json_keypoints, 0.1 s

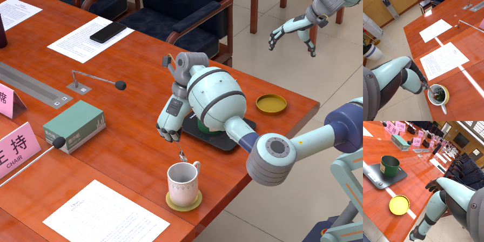R 464 -73 966, -1 0 -100, 97 26 -1, 96, tips 15 -21 117, 21 115 119, 4 116 120, -13 115 117. L 475 521 1012, 10 -24 -97, 5 -97 25, 0, tips 16 -41 123, 17 -53 125, 7 -45 63, -10 -44 56. Camera -331 1417 2041, 51 -59 -63, -78 -62 -5
{"right": {"points": [465.4, -72.2, 1085.6, 408.4, -87.7, 966.2, 520.5, -57.9, 965.1], "thumb": [15.3, -21.4, 117.4], "index": [21.2, 115.1, 118.6], "middle": [3.6, 115.6, 119.7], "ring": [-13.0, 115.4, 116.6]}, "left": {"points": [462.5, 549.5, 1128.3, 475.3, 511.0, 1014.9, 474.4, 530.4, 1010.0], "thumb": [16.4, -40.9, 123.4], "index": [17.4, -52.6, 124.8], "middle": [6.5, -45.4, 63.0], "ring": [-10.2, -43.5, 55.7]}}

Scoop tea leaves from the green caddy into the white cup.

{"right": {"points": [466.1, -72.6, 1085.2, 408.9, -88.0, 965.8, 521.0, -58.3, 964.6], "thumb": [15.0, -22.2, 117.5], "index": [21.1, 115.5, 118.8], "ring": [-12.9, 114.6, 117.2]}, "left": {"points": [487.0, 534.4, 1121.8, 497.0, 482.0, 1013.8, 495.7, 500.8, 1006.5], "thumb": [20.0, -58.8, 116.4], "index": [19.7, -34.5, 116.5], "ring": [-10.2, -43.6, 55.8]}}
